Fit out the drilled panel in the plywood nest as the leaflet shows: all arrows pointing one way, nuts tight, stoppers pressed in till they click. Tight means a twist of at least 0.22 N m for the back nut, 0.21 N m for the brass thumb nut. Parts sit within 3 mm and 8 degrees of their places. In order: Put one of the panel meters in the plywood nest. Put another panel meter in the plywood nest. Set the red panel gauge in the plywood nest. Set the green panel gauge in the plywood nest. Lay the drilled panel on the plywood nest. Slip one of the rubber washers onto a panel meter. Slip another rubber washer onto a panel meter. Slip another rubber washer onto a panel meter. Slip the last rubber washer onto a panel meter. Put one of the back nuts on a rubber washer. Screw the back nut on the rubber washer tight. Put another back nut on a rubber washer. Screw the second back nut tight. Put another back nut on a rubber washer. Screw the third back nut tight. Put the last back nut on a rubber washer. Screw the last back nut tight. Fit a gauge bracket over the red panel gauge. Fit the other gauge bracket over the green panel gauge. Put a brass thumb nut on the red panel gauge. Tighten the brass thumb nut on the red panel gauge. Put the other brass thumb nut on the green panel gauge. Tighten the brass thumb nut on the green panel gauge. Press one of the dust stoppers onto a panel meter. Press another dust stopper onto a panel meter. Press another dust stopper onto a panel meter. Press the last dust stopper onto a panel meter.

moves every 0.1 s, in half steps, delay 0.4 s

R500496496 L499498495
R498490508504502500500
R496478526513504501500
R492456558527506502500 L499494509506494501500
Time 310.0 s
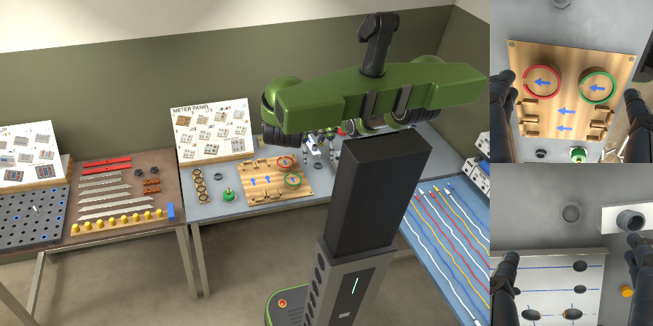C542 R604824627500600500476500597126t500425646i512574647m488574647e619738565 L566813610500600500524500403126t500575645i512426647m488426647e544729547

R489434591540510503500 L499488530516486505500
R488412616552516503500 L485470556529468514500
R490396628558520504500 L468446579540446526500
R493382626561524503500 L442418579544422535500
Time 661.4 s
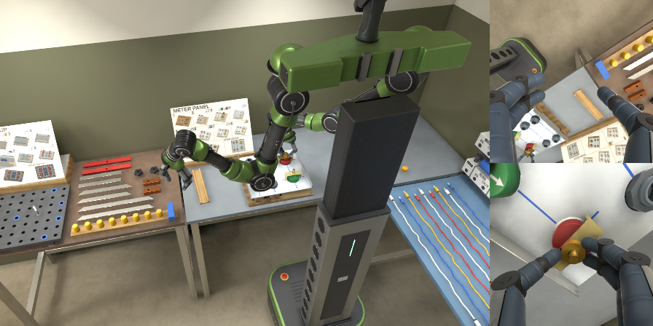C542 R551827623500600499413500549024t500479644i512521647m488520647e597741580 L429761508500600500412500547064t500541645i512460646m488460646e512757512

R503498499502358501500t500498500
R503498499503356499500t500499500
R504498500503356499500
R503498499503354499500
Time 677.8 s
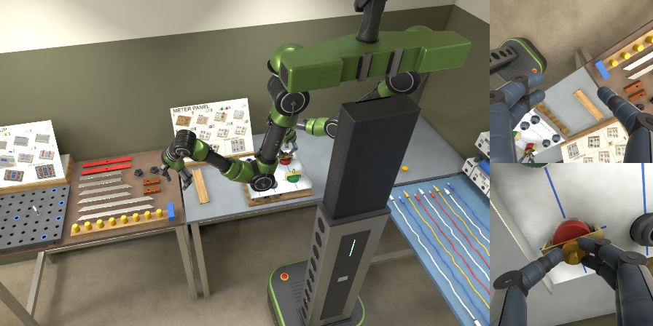C542 R551827623499600500400499505018t500482644i512516646m488518646e599744574 L429761508500600500412500547064t500541645i512460646m488460646e512757512

R505486499511500513500t500497500i500505500m500504500
R509470501519500523500t500492500i500510500m500507499
R519456507523500528500t500492501m500506500
R545446534523498520500t500495501i500506501
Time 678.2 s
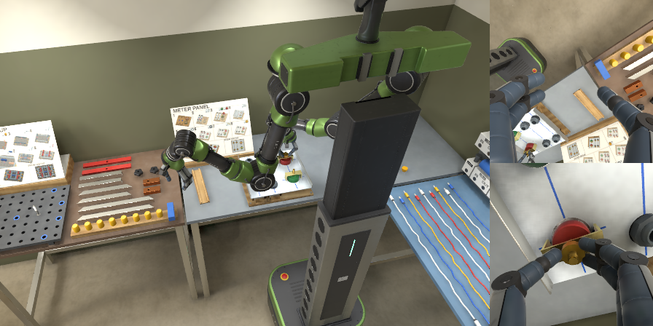C542 R550827623499600501400499504022t500480644i512517646m488520647e599744574 L429761508500600500412500547064t500541645i512460646m488460646e512757512

R574446564517496510500i500502501
R601458592510494499500
R618476604505492491500
R633490606496490486500
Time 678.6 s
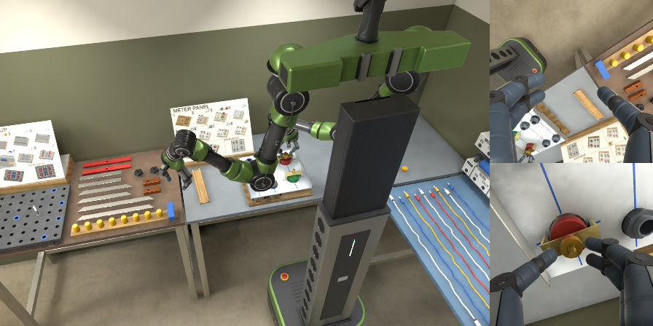C542 R551824624489599509401489504036t500473645i512526646m488526646e607750568 L429761508500600500412500547064t500541645i512460646m488460646e512757512

R640496601488490481500
R648496591482490480500
R653498583479490481500
R658498574483490485500
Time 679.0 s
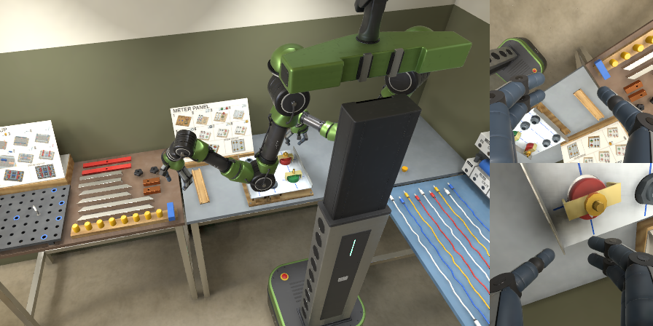C542 R564816636486598515401486500040t500471645i512528647m488528647e616753567 L429761508500600500412500547064t500541645i512460646m488460646e512757512

R662500567487492490500
R667500556492492493500
R669500548496492495500
R673500537499490497500
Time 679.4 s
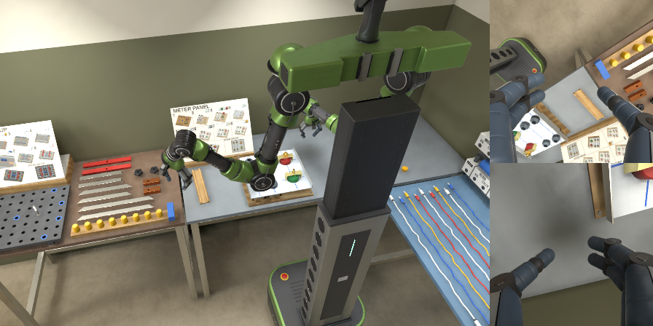C542 R586816651495600507400495495040t500471645i512528647m488528647e620752575 L429761508500600500412500547064t500541645i512460646m488460646e512757512

R674498528501490498500
R675500517501490498500
R676500508501490498500
R675502498501490498500
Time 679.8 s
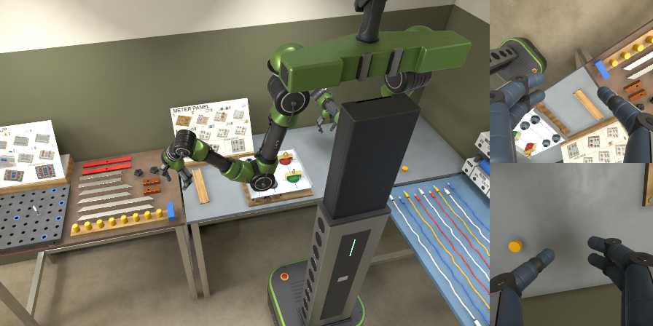C542 R612816661498600500400498490040t500471645i512528647m488528647e627752579 L429761508500600500412500547064t500541645i512460646m488460646e512757512

R674508488501490498500
R662534481501492498500
R646562477501492498500
R616588476501494498500
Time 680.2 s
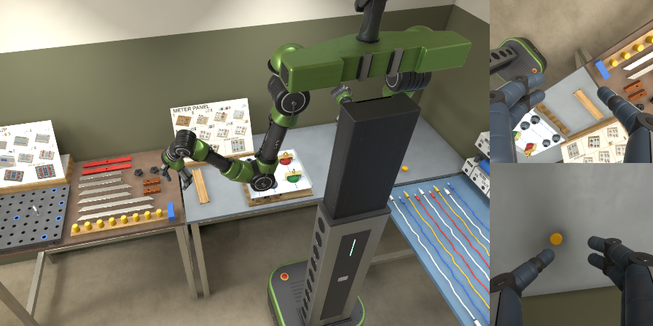C542 R640816665499600500401499485040t500471645i512528647m488528647e636753577 L429761508500600500412500547064t500541645i512460646m488460646e512757512

R589596478
R558584483503496499500
R537564489
R520538493
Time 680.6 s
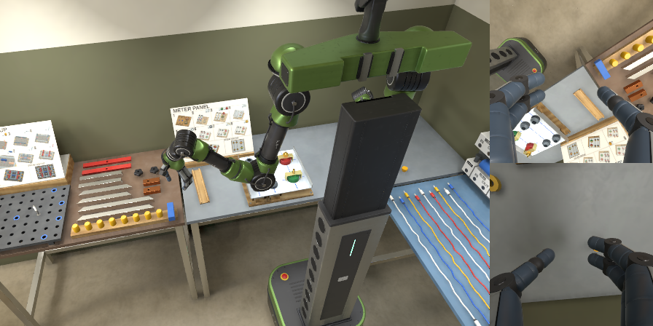C542 R666820663499600499402499480040t500471645i512528647m488528647e643754574 L429761508500600500412500547064t500541645i512460646m488460646e512757512

hold
R504506498
hold
hold
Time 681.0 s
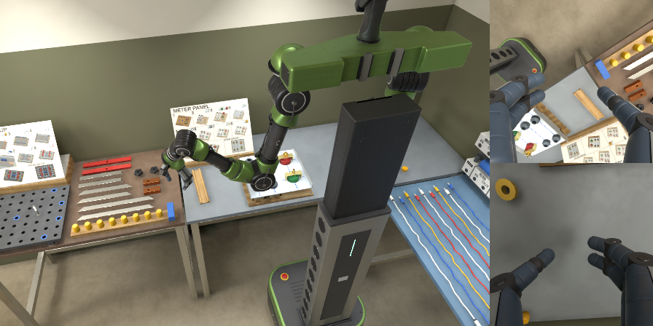C542 R678834660499600500403499477040t500471645i512528647m488528647e647754575 L429761508500600500412500547064t500541645i512460646m488460646e512757512

hold
B497497500
B489488500
B479475501
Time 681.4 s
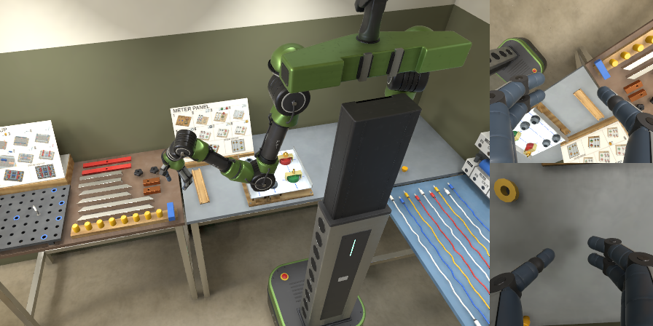C542 R679837660499600500403499477040t500471645i512528647m488528647e647754575 L429761508500600500412500547064t500541645i512460646m488460646e512757512

B471465501
B467461501
B468463500
B475470501
B486483501
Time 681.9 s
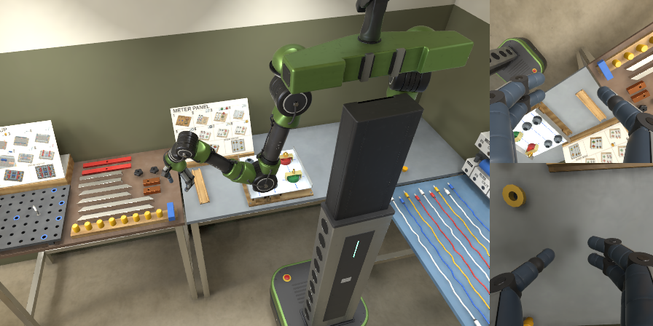C542 R683836658500600500403500477040t500471645i512528647m488528647e653754572 L433762506501600499412501547064t500541645i512460646m488460646e518757509

hold
hold
hold
hold
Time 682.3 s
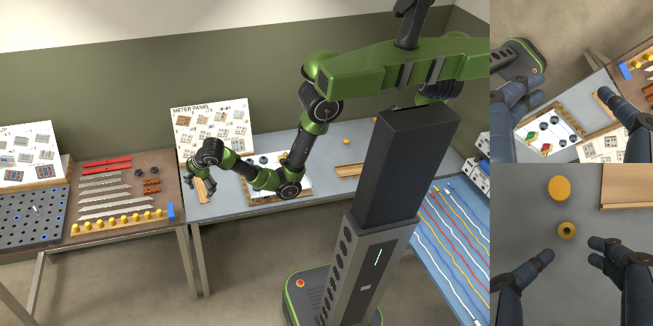C542 R704837648498600501403499477040t500471645i512528647m488528647e670754564 L455759495499600500412499547064t500541645i512460646m488460646e535757500

hold
hold
hold
hold
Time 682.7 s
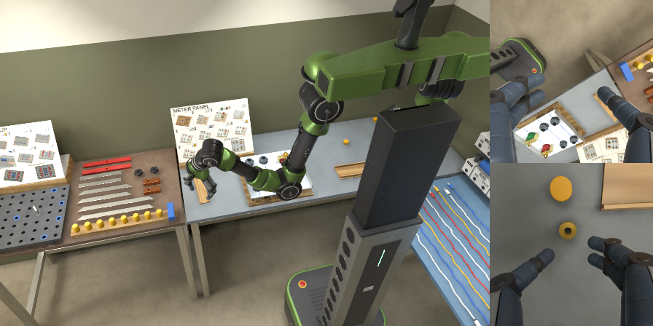C542 R702836649500600500403500477040t500471645i512528647m488528647e672754563 L453761496501600499412501547064t500541645i512460646m488460646e536757499

hold
hold
hold
hold
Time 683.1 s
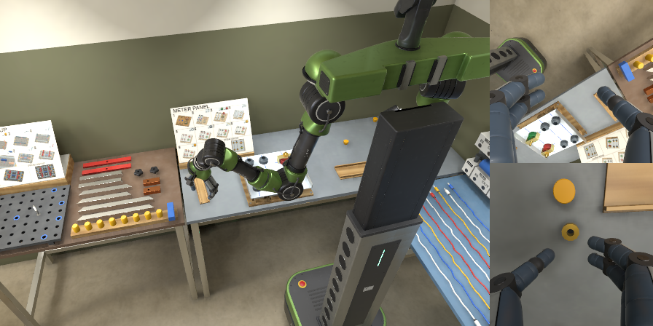C542 R704837648499600501403499477040t500471645i512528647m488528647e672754563 L455760495500600500412500547064t500541645i512460646m488460646e537757499

hold
R507516492500492500500
R510534487500484500500
R509558484500480500500 L500500500
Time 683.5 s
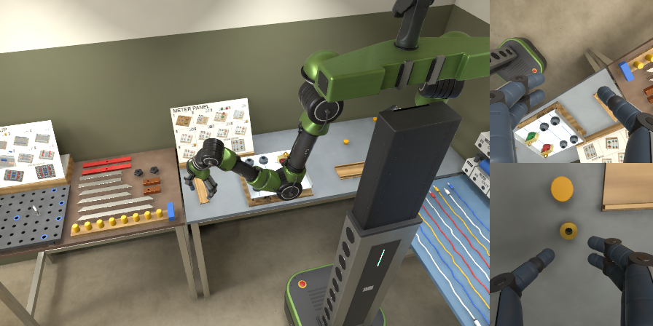C542 R703837649499600500403499477040t500471645i512528647m488528647e672754563 L454761495500600500412500547064t500541645i512460646m488460646e537757499

R508572486500480500500
R504568489
R504554493
R502532497
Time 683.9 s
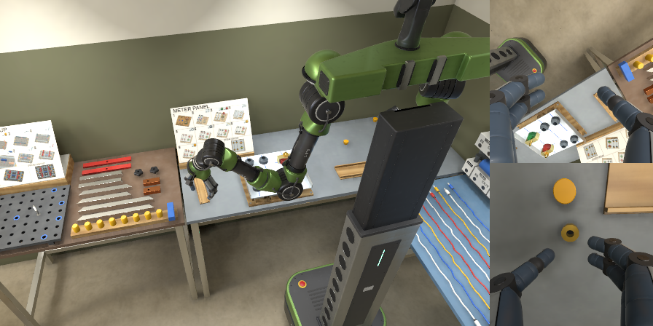C542 R704839648499600500404499474040t500471645i512528647m488528647e672754563 L454760495500600500412500547064t500541645i512460646m488460646e537757499

hold
hold
hold
hold
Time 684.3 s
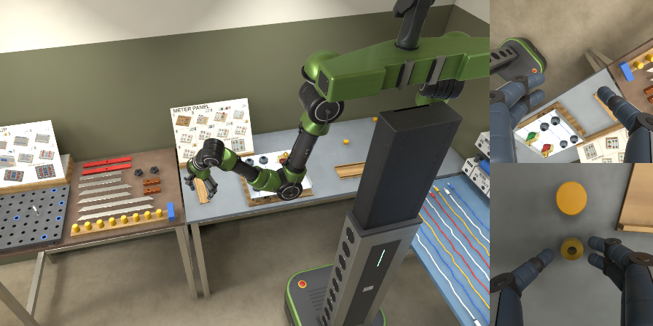C542 R704849646499600500406499466040t500471645i512528647m488528647e673753565 L454761495500600500412500547064t500541645i512460646m488460646e537757499

hold
hold
Rt500505500i500494500m500495500
hold
Rt500505500m500495500
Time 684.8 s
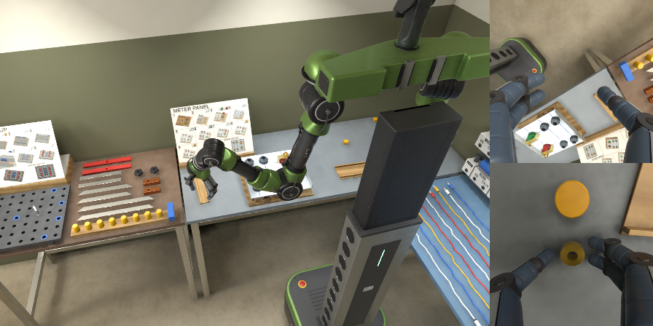C542 R705851646499600500406499465039t500471645i512528647m488528647e673753566 L454761495500600500412500547064t500541645i512460646m488460646e537757499

Rt500505500i500494500m500495500
Rt500505500m500495500
Rt500507498i500494498m500495498
Rt500519493i500485495m500485495
Rt500513495i500490496m500489496
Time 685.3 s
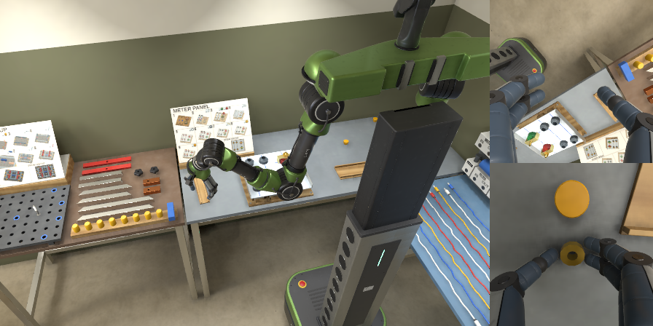C542 R705851646499600500406499465029t500476645i512522647m488523647e673753566 L454761495500600500412500547064t500541645i512460646m488460646e537757499

R501490498t500507498i500494499m500492498
R501474498t500506498m500493498
R493450496500496500500i500495498
R480424491500492500500t500506498i500495498
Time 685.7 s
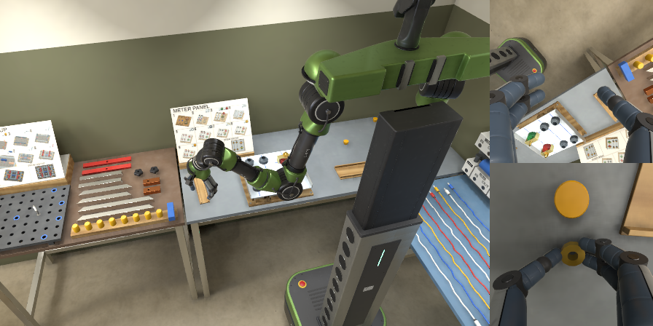C542 R705851646499600500406499465019t500482644i512517646m488519646e673753566 L454761495500600500412500547064t500541645i512460646m488460646e537757499

R448418479500480500500t500505498m500494498
R407432461500464500500t500506498m500493498
R372454446500452500500t500507498
R353468439500444500500t500510497i500493498m500491498
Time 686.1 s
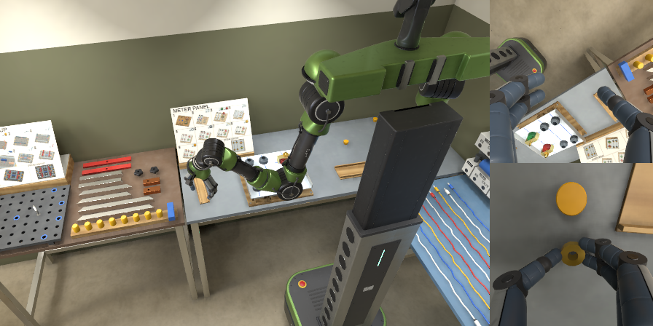C542 R704847646499600500406499465020t500481645i512517646m488519646e673754564 L454761495500600500412500547064t500541645i512460646m488460646e537757499

R347474436500442500500t500511496i500492497m500490497
R345476437499442502500
R346478435499440502500t500509497
R346478435499440502500i500493498m500491497
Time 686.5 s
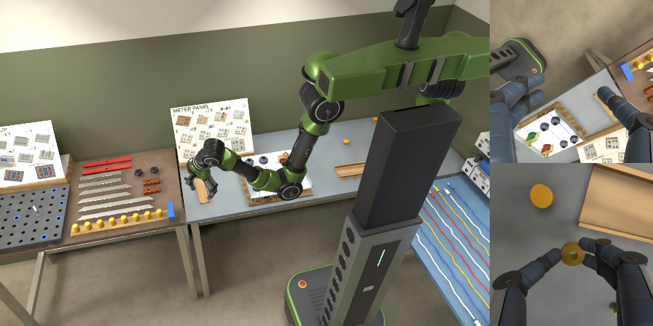C542 R690836640500600500415500448020t500481645i512517646m488519646e668758550 L454761495500600500412500547064t500541645i512460646m488460646e537757499

R346478435499440502500
R345478437499440502500t500508497
R343478436499442502500t500508498
R343478436499440502500
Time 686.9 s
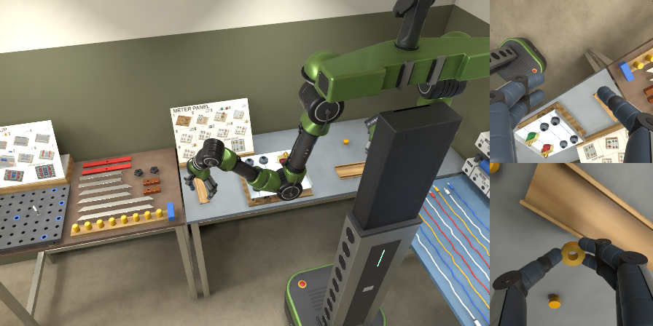C542 R665833631500600500435500424019t500481644i512517646m488519646e665760535 L454761495500600500412500547064t500541645i512460646m488460646e537757499

R343478436499440502500i500494498m500492498
R346478435499440502500
R346478435498442503500t500507498i500495499m500493498
R345476437498442503500t500506498i500496499
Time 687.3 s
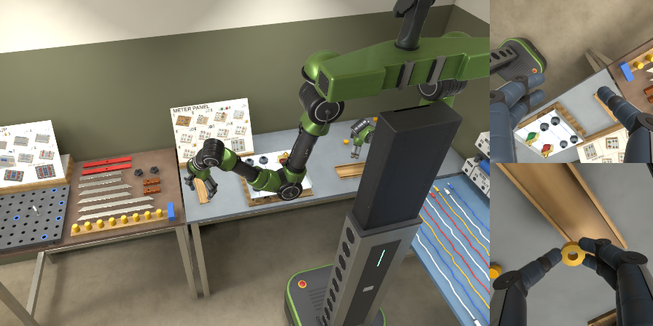C542 R640829621501600500463500407020t500481645i512517646m488519646e667760527 L454761495500600500412500547064t500541645i512460646m488460646e537757499

R343476436498440503500t500505498m500494498
R343476436499440502500i500496499m500495499
R343478436499440502500t500504499i500497499
R343478436499440502500t500505499m500495498
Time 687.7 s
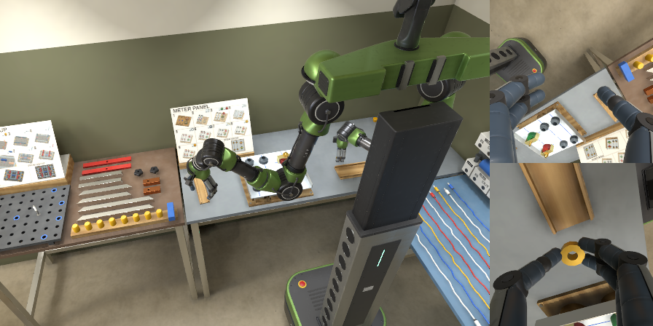C542 R616825611501600500494500400020t500481645i512517646m488519647e669760527 L454761495500600500412500547064t500541645i512460646m488460646e537757499

R343476436499440502500i500496499m500494498
R343476436499442502500
R351478438498444503500
R366482444497448501500t500505499i500497499m500496499
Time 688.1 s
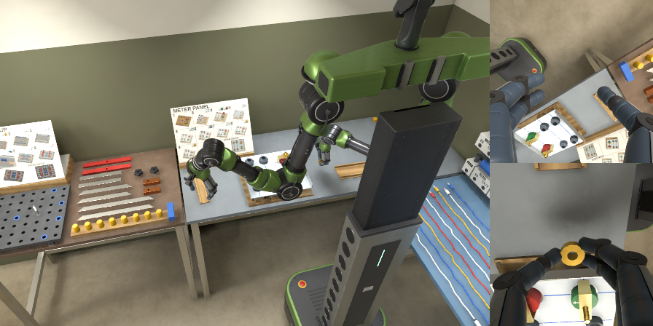C542 R591822601501600500527500404021t500480645i512517646m488519647e665760532 L454761495500600500412500547064t500541645i512460646m488460646e537757499

R392492455497458501500t500504499i500498499
R426504468499472502500
R458510480499484502500t500503499m500497499
R483510490i500499500
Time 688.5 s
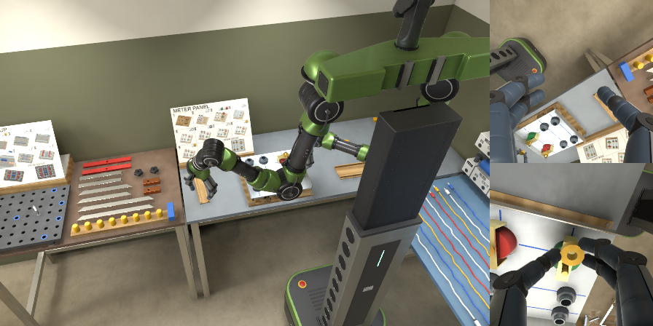C542 R567818592501600500555499417020t500480645i512517646m488519647e654759537 L454761495500600500412500547064t500541645i512460646m488460646e537757499

Rt500502499
hold
Rm500497499
R503498499t500503499i500498499
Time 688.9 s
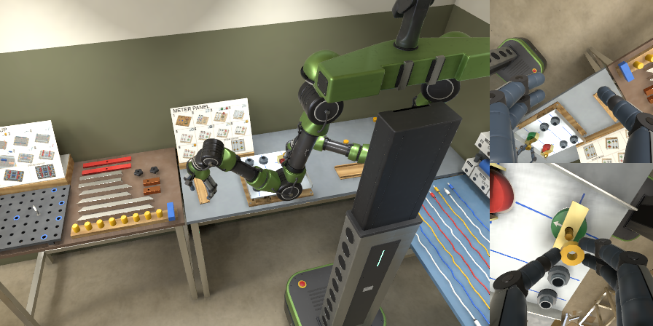C542 R555819587502600500568499426021t500480645i512517646m488519647e645757540 L454761495500600500412500547064t500541645i512460646m488460646e537757499

Rt500504499i500497499m500496499
R505498503t500505499m500495499
R509500505501500503500
R512502507
R514502508t500504499
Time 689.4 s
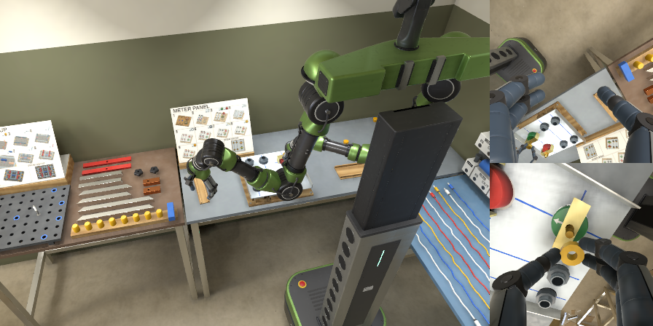C542 R554820587501600499568499427021t500480645i512517646m488519647e645757540 L454761495500600500412500547064t500541645i512460646m488460646e537757499

R513500510t500503499i500498499m500496498
R513500510
R513500510i500499500m500497499
R513502510501500503500
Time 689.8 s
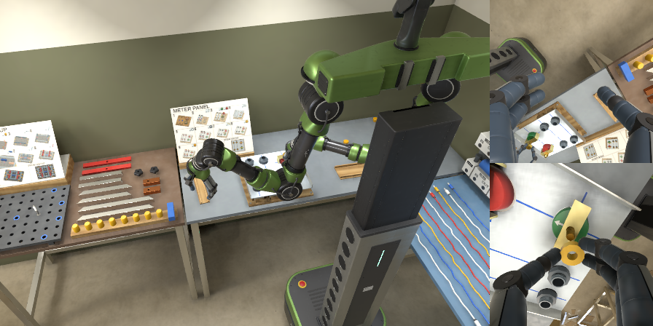C542 R555820588500600499568499427021t500480645i512517646m488519647e645757540 L454761495500600500412500547064t500541645i512460646m488460646e537757499

R510506506t500505499i500497499m500496499
R508510502t500504499
R503512499
R503512499i500498499
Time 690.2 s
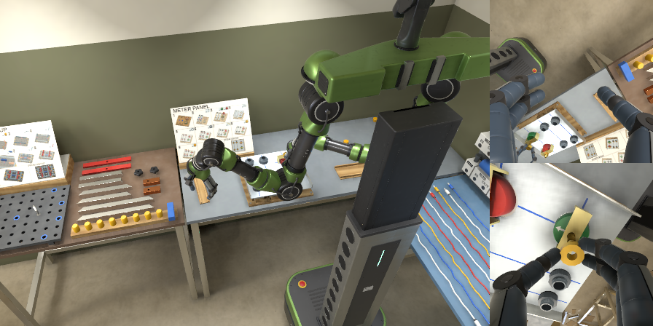C542 R556820589500600500568500427021t500480645i512517646m488519646e647757540 L454761495500600500412500547064t500541645i512460646m488460646e537757499

R501512498t500503499
R501514498
R501514498
R503514499
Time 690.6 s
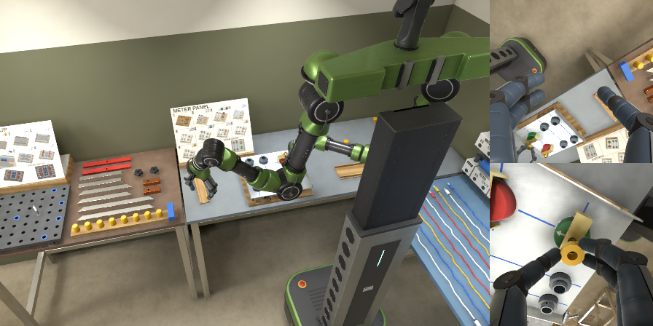C542 R557822590499600500568501427021t500480645i512517646m488519647e648758540 L454761495500600500412500547064t500541645i512460646m488460646e537757499

R503514499t500504499
R504514498
R503512499
R501512498
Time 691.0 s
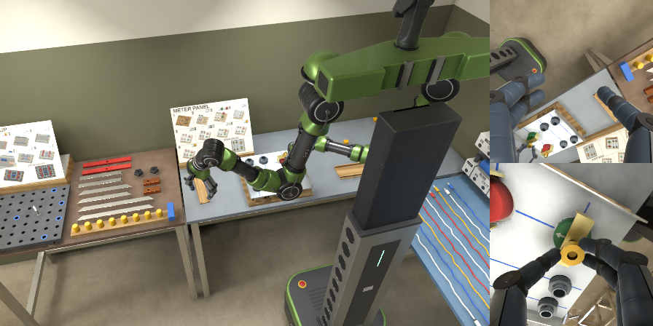C542 R557824590499600500568500427021t500480645i512517646m488519647e647758540 L454761495500600500412500547064t500541645i512460646m488460646e537757499

R501508498
R503498499i500496499m500495498
Rt500505498m500494498
hold
